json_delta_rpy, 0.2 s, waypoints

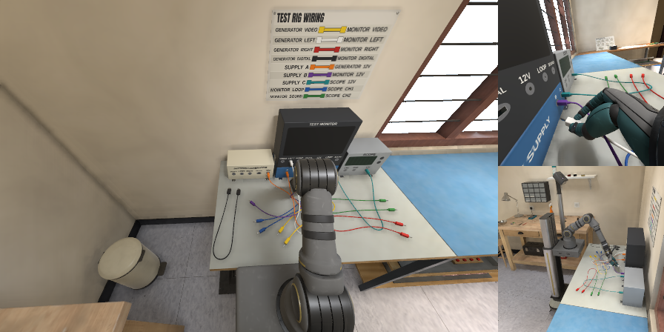R 564 -224 68, 76 -23 -61, -29 -96 0, 1, tips 13 29 105, 13 48 106, 6 37 60. Base. Head -3 45. Camera 21 155 718, 71 -4 -71, -5 -100 0

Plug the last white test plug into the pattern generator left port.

{"arm": {"position": {"x": -3.7, "y": 4.3, "z": 38.1}, "rotation": {"roll": -2.3, "pitch": -8.2, "yaw": 11.9}, "grip": 0.00, "thumb": {"thumb_x": 2.2, "thumb_y": 20.8, "thumb_z": -7.7}, "index": {"index_x": 4.0, "index_y": -20.1, "index_z": -8.6}, "middle": {"middle_x": 0.0, "middle_y": 0.0, "middle_z": -3.5}}, "base": {"forward": 0.1, "left": 0.8, "turn_left": 0.0}, "head": {"pan": -0.1, "tilt": 0.0}}
